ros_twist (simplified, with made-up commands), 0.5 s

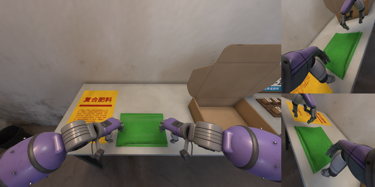R 331 -132 886, 0 -1 -100, 84 54 0, 50, tips 15 14 125, 24 79 125, 6 79 125, -10 40 66. L 333 122 886, 0 0 -100, -84 55 0, 49, tips 15 -14 125, 24 -78 125, 7 -79 125, -10 -40 66. Base. Head 0 46. Camera 134 0 1384, 70 0 -72, 0 -100 0

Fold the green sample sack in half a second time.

right_twist: {linear: {x: 0.022, y: -0.012, z: 0.012}, angular: {x: 0.01, y: 0.00, z: 0.09}}
right_gripper: {position: 0.050}
right_thumb: {thumb_x: 0.000, thumb_y: 0.000, thumb_z: 0.000}
right_index: {index_x: 0.000, index_y: 0.000, index_z: 0.000}
right_middle: {middle_x: 0.000, middle_y: 0.000, middle_z: 0.000}
right_ring: {ring_x: 0.000, ring_y: 0.000, ring_z: 0.000}
left_twist: {linear: {x: 0.023, y: 0.013, z: 0.012}, angular: {x: -0.01, y: -0.01, z: -0.08}}
left_gripper: {position: 0.049}
left_thumb: {thumb_x: 0.000, thumb_y: 0.000, thumb_z: 0.000}
left_index: {index_x: 0.000, index_y: 0.000, index_z: 0.000}
left_middle: {middle_x: 0.000, middle_y: 0.000, middle_z: 0.000}
left_ring: {ring_x: 0.000, ring_y: 0.000, ring_z: 0.000}
cmd_vel: {linear: {x: 0.000, y: 0.000}, angular: {z: 0.000}}
head: {pan: 0.00, tilt: 0.00}
